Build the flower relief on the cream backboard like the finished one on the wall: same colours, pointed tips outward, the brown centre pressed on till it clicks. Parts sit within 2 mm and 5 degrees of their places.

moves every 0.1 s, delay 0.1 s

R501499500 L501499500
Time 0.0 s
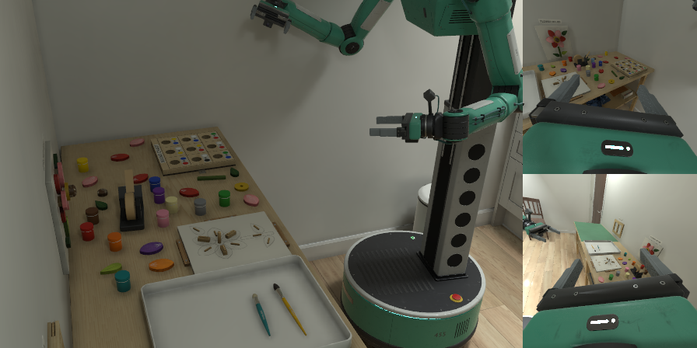C528 R504615727489510401407463506110e586650814 L576660620406514532534510594110e693656668

R501501500 L501501500
R501504500e499505500 L501504500e499505500
R502509500e499510500 L501509500e499511500
R502514500e499516500 L501514500e500516499
R501518500e499519499 L501518500e500520499
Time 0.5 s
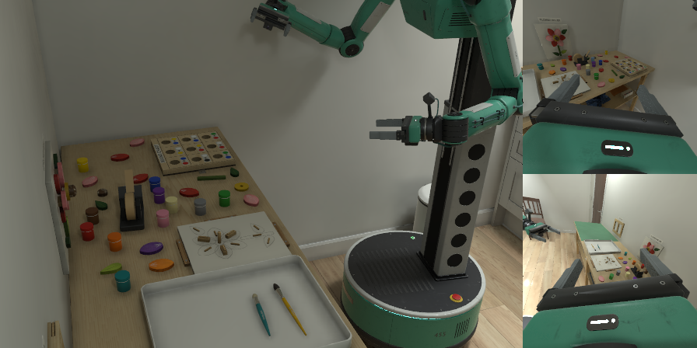C528 R504618727489510401407463506110e586652814 L576663620406514532534510594110e693658668

R501522500e500522499 L501523500e499522500
R501526500e502523499 L501527500e499522501
R501524500e501522500 L501524500e499521500
R501521500e500521500 L501520500e499521500
R502519500e499520500 L501519500e499521499
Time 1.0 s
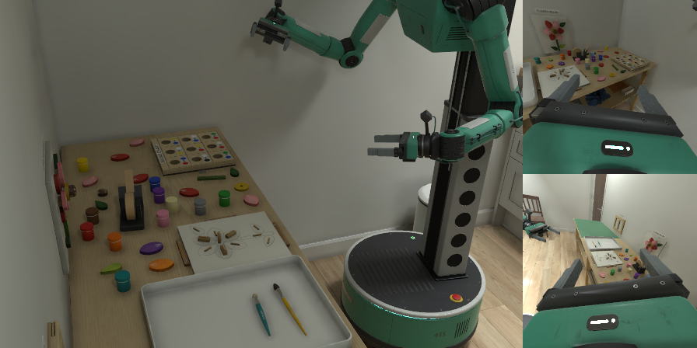C528 R504631727489510401407463506110e587664814 L576675620406514532534510594110e692669669

R502520500e500521500 L501520500e500521500
R501521500e500521500 L501521500e500521500
R501520500e499521499 L501520500e500521500
R501520500e499521499 L501520500e500521500
R501519500e499521500 L501519500e500521499
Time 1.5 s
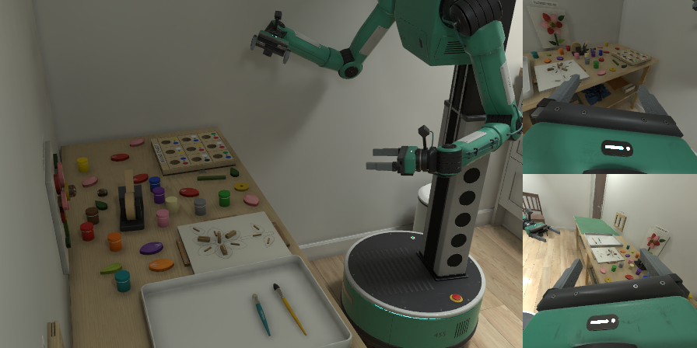C528 R504642727489510401407463506110e587675814 L576687620406514532534510594110e692680669

R501520500e499521500 L501520500e500521500
R501519500e499521500 L501520500e500521500
R501520500e500521500 L501520500e499521500
R502518500e499520500 L501519500e500521499
R502519500e499521500 L501519500e500521500
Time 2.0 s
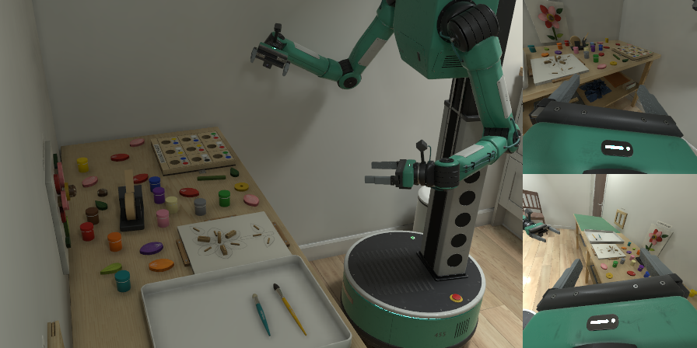C528 R504653727489510401407463506110e587686814 L576698620406514532534510594110e692691669

R501521501e500521500 L501521500e499521500
R501521501e500521499 L501521500e499521500
R501520500e499521499 L501520500e500521500
R501518499e499521500 L501519500e500521499
R501519500e499520500 L501520500e500521499
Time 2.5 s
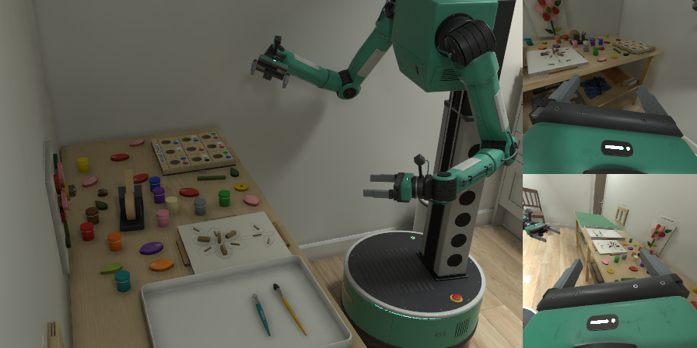C528 R504664727489510401407463506110e587697814 L576709620406514532534510594110e692702669

R501519500e499520500 L501519500e500521500
R501518500e499520500 L501518500e500521500
R501513500e497519500 L501514500e500521499
R501509500e497513500 L501509500e500515499
L501504500e500507499
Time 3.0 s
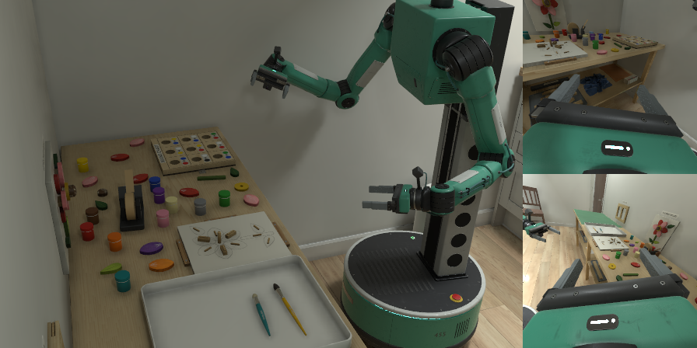C528 R504673727489510401407463506110e586708814 L576718620406514532534510594110e693713668

hold
hold
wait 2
L500500500
L499501499498499500500
L498504497495499499500
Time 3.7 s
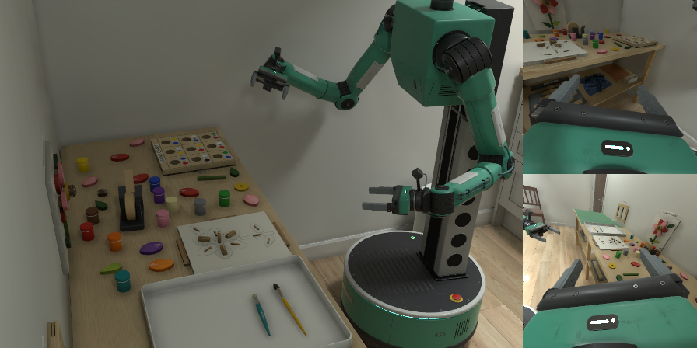C528 R504674727489510401407463506110e586709814 L576719620406514532534510594110e693715668

L496506494492498498500
L495509492490497498500e500500495
L494510490487496498500e500500494
L493512487484495497500e499500494
L491512484480495497500e498501493
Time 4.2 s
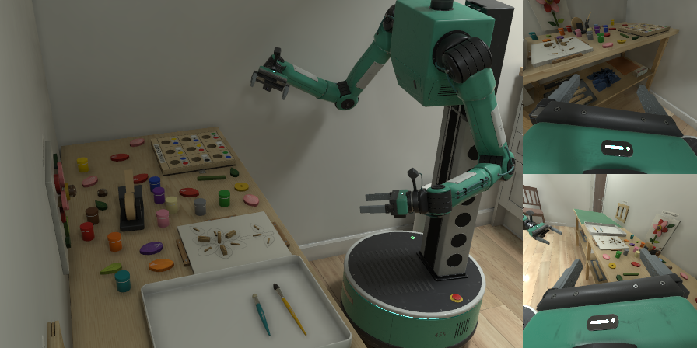C528 R504674727489510401407463506110e586709814 L574723616406522525530524592110e692715667

L490511482477495497500e498501492
L490510479474495497500e498501491
L491508476471495497500e498501490
L491505474468495497500e498501490
L490500473465496497500e497501489
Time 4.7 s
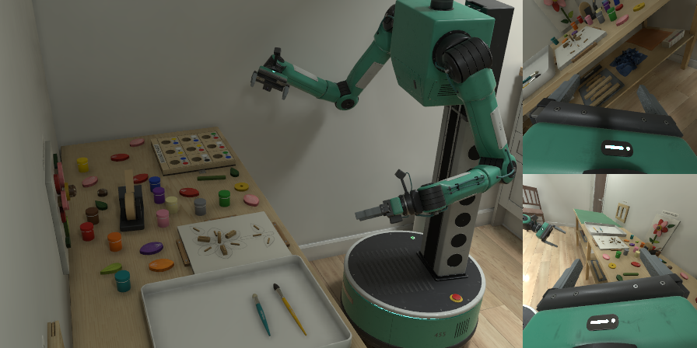C528 R504674727489510401407463506110e586709814 L568729605406535504525560576110e692716662

L489495473461497497500e496501489
L489488474458497498500e497501488
L488481476456498499500e497501488
L487474479454499499500e496501487
L486467485452500500500e495501487
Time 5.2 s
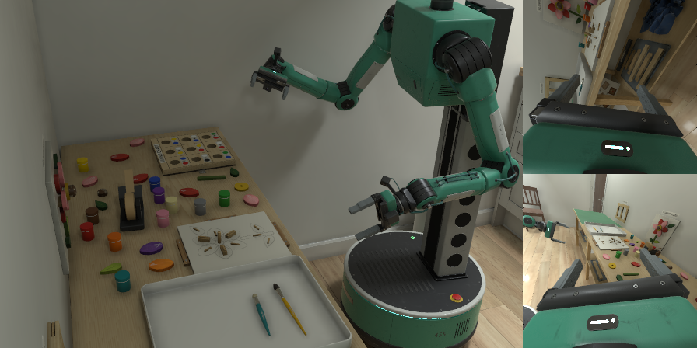C528 R504674727489510401407463506110e586709814 L562725591409532472527594519110e691716655

L485460492449502501500e495501487
L484454501447503502500e495500486
L484449510446503504500e495500483
L483445520444505506500
L483441531442506507500
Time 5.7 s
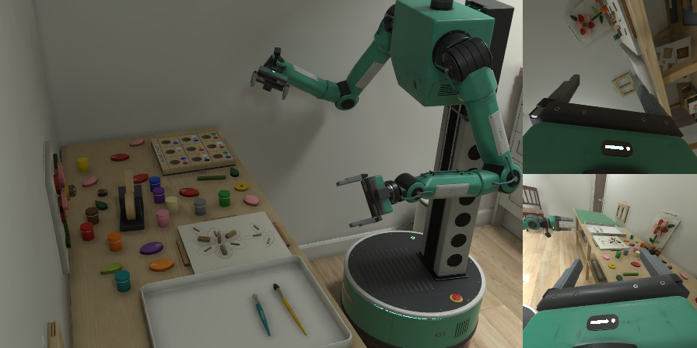C528 R504674727489510401407463506110e586709814 L554703589408497460527570434110e689716647

L485440540441507509500
L489441548440509512500e488495466
L492445556439511514500e485493461
L497455561440513515500e483491458
L502467563439514516500e481488455
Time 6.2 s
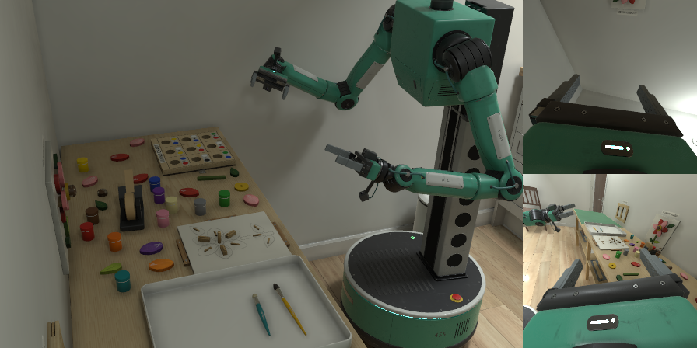C528 R504674727489510401407463506110e586709814 L545672611410457502511472405110e684714631

L506482560439515516500e480485453
L509497553441516514500e479482454
L511511543442516513500e480479455
L512522531444516511500e481476458
L512530517447515509500e482475461
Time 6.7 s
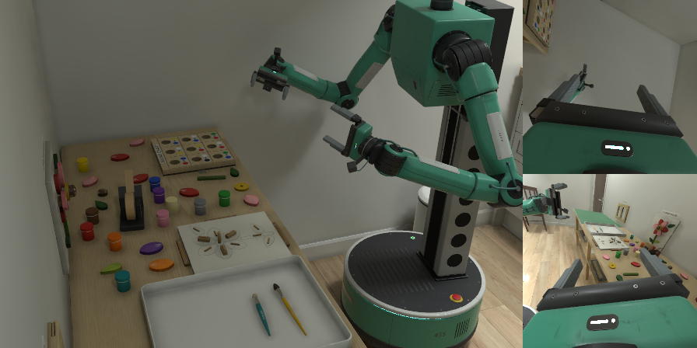C528 R504674727489510401407463506110e586709814 L547666640429478567511403480110e675706607

L512534503449515507500e483474463
L511535491451514506500e484474466
R501499501 L509532480454512504500e485473470
L507527472458510502500e487474473
L506522466462509501500e488475476
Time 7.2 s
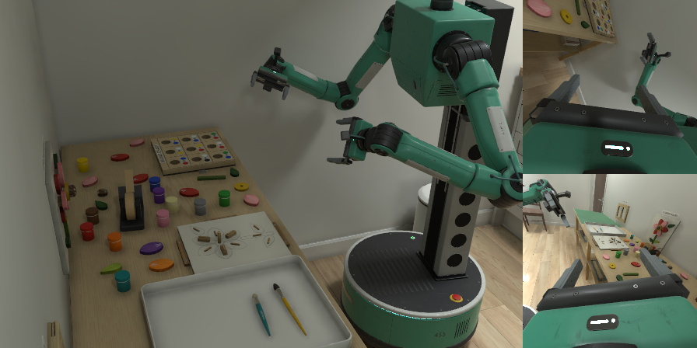C528 R504674727489510401407463506110e586709814 L553684641448543574527426562110e668692589

L506517462465507500500e490476479
L505511462468506499500e491478482
L505505463472504498500e491480485
L504502466476503498500e493482487
L504500470480502498500e494484489
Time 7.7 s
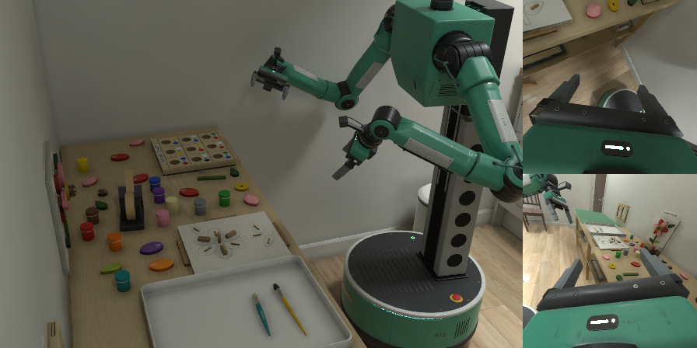C528 R504674727489510401407463506110e586709815 L556692621457581540535474590110e664680578

L504498476483502498500e496487491
L503497482487501499500e496491494
L502497488492501499500e497494496
L502498494496500499500e497497498
L502498498498500500500
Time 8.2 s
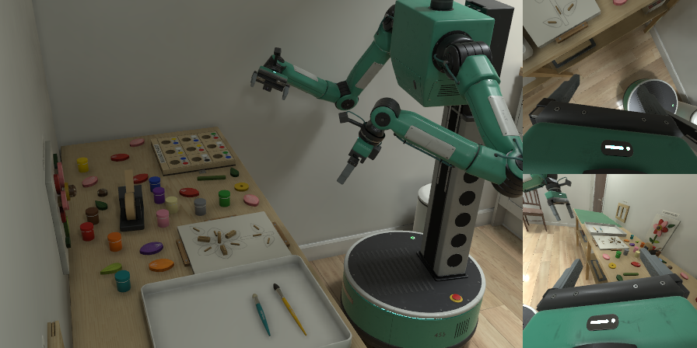C528 R504674727489510401407463506110e586709815 L557692609461590518538498593110e663674574

L501499500
hold
L501499501
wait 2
L502498502
hold
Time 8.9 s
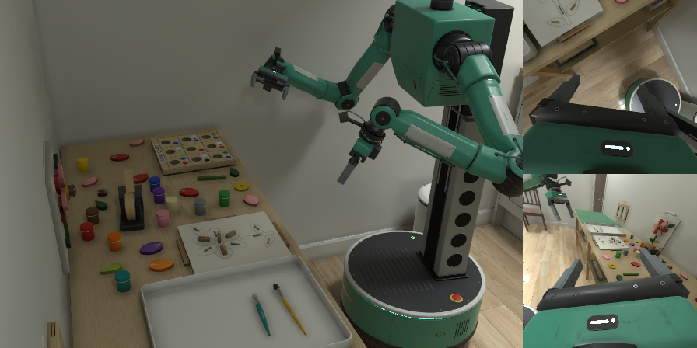C528 R504674727489510401407463506110e586709815 L557692608461591516538500593110e663674574

hold
hold
L501507501500500500460
L502517501500500500460
L502527501500500500460
L501531500500500500460
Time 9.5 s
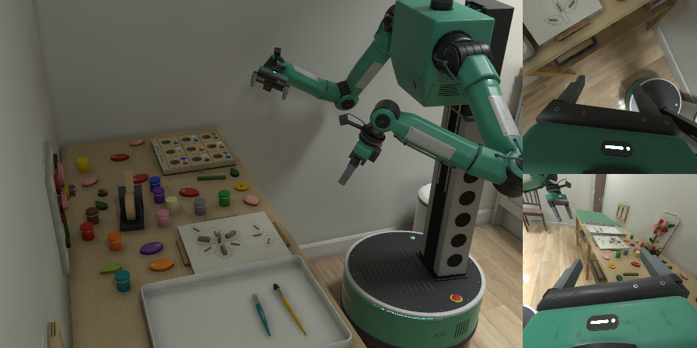C528 R504674727489510401407463506110e586709815 L558695609461591516538500593080e664675575

L501525501499500500472
L501516501
L501507501
hold
L501498501500500500500
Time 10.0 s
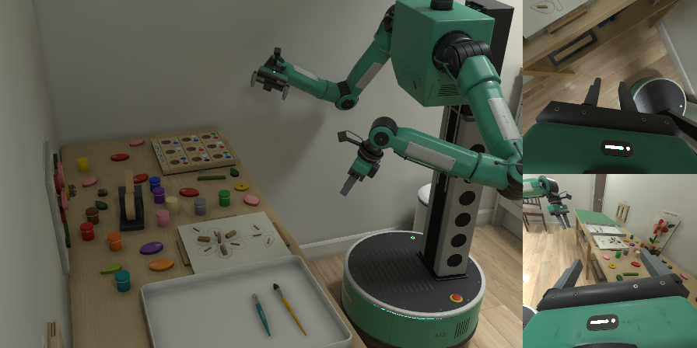C528 R504674727489510401407463506110e586709815 L558706609461591516538500593034e667678578

hold
hold
L501499500 B505502502
B512505504
B522510508
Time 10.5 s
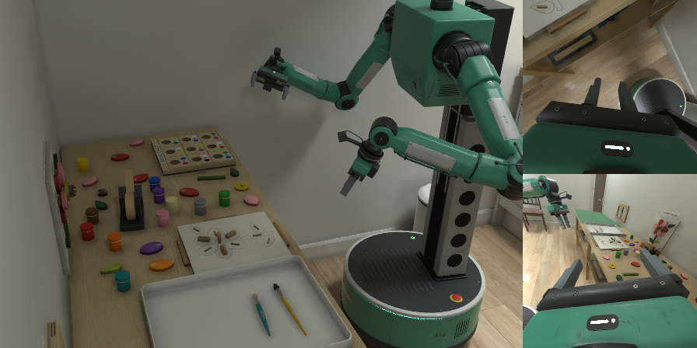C528 R504674726489510401407463506110e585709814 L558706608461591516538500593034e667678577

B531514511
B539517514
B545520516
B551523518
B556525520
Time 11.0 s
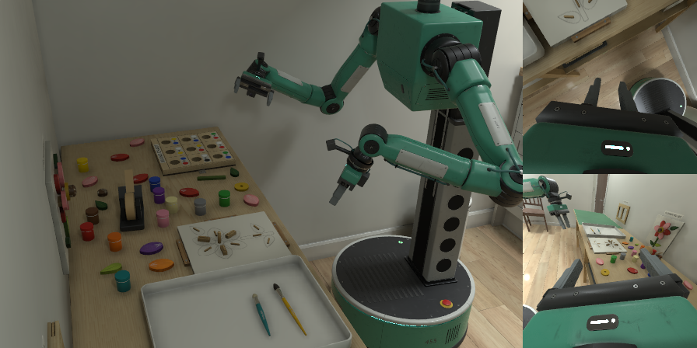C528 R488674709493510401407463502110e566709800 L547706593461591514534500594034e657678567

B560527522
B563529523
B564529523
B563529522
B561528522
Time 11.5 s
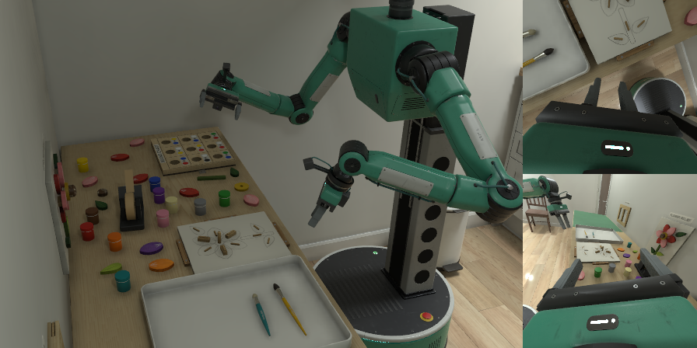C528 R461674675501510401407463495110e531709772 L529706564460591511526500597034e641678548

L502498502 B559527521
B555524520
B550522518
B543519516
B535516513
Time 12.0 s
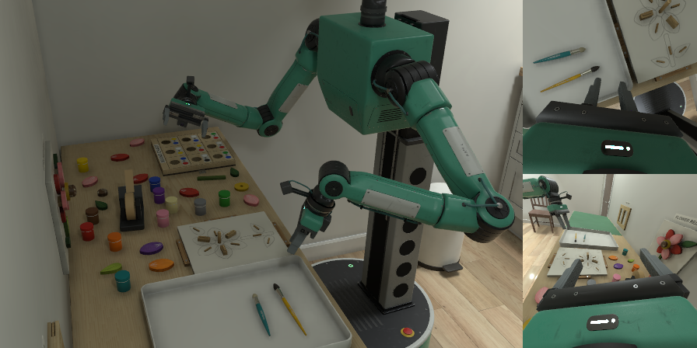C528 R438674641509511401408463488110e501709744 L514707536459591508519500598034e628678528

B527512510
B519508506
B510504503
hold
hold
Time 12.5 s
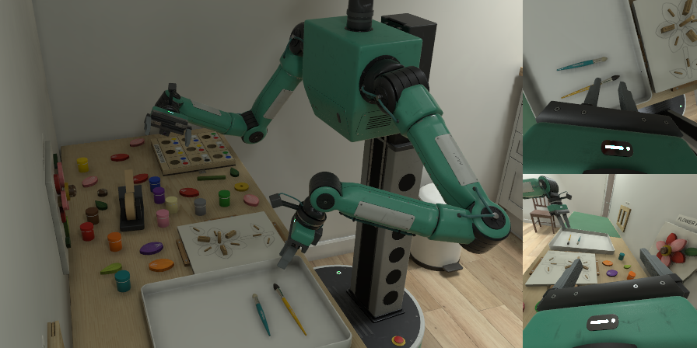C528 R429674626512511401408463485110e489709731 L508707523459591507515500599034e622678519

hold
hold
hold
hold
hold
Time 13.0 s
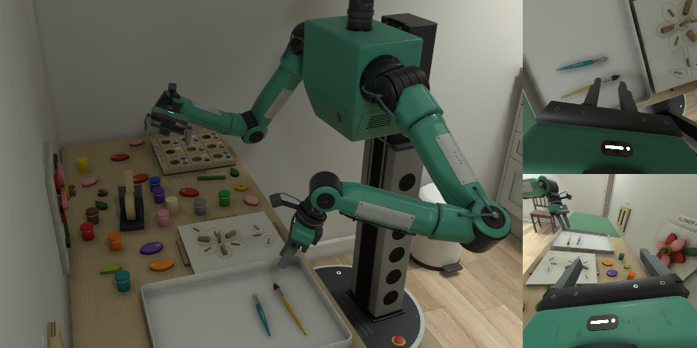C528 R429674626512510401408463485110e489709731 L509706524459591506515500599034e622678519

hold
R500499501
R498500500500501501500
R495501500501502503500
R492502499502504505500
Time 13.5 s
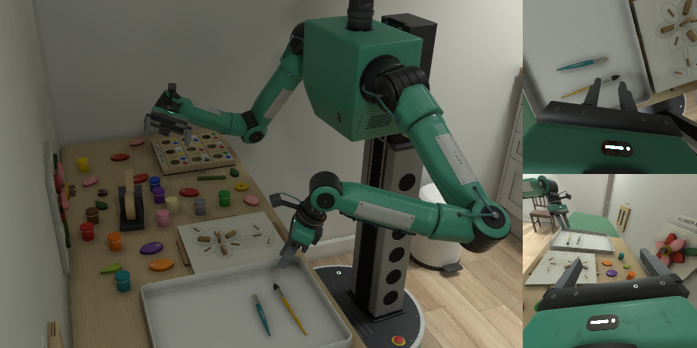C528 R429674626512511401409462485110e489709730 L509706524459591506515500599034e622678519

R488503499503506507500
R484504498504507509500
R479504499504509511500
R476504499505510513500e493495502
R473503500506511516500e492494503
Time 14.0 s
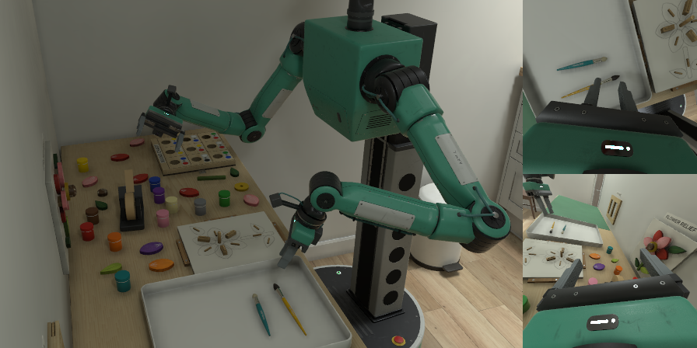C528 R421676625499517401414450493110e487708730 L509706524459591506515500599034e622678519

R470501501507512519500e491494502
R467499503507513521500e491494501
R465496505508513523500e490493502
R464492506509514526500e490492502
R464487508510514529500e490492501
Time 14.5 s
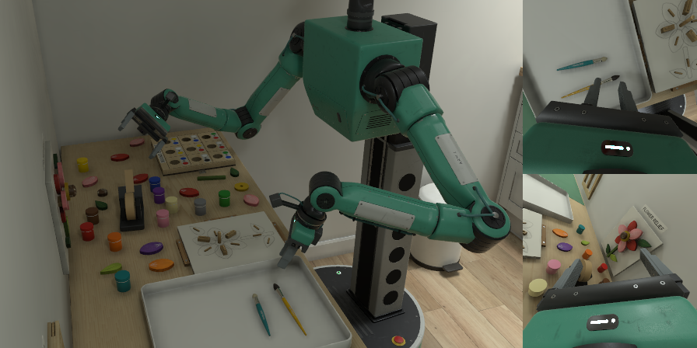C528 R404677624470522407437423502110e482705732 L509706524459591506515500599034e622678519

R466482509510513532500e490492501
R468476510511512535500e488491502
R471471510512512537500e488491502
R476465510513512539500e488490502
R482460509514511541500e489489503
